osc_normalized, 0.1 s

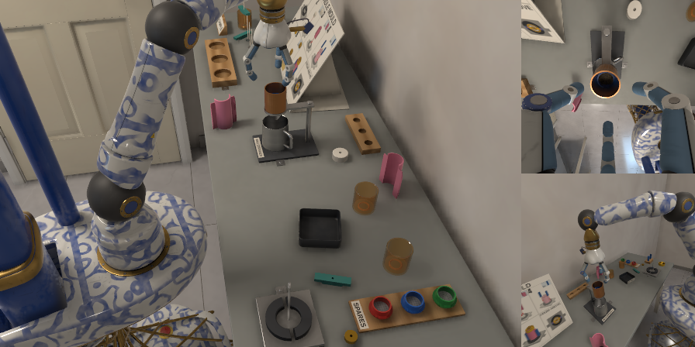R 516 242 1036, 0 1 -100, -69 -72 0, 80, tips 0 -48 147, 42 24 147, -41 24 146. Base. Camera 57 -747 1707, 28 67 -68, 91 -41 -3

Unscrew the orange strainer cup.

[0.016, 0.003, -0.035, 0.000, 0.001, -0.015, -0.13, 0.000, 0.000, 0.000, 0.000, 0.000, 0.000, 0.000, 0.000, 0.000, 0.000, 0.000, 0.000]
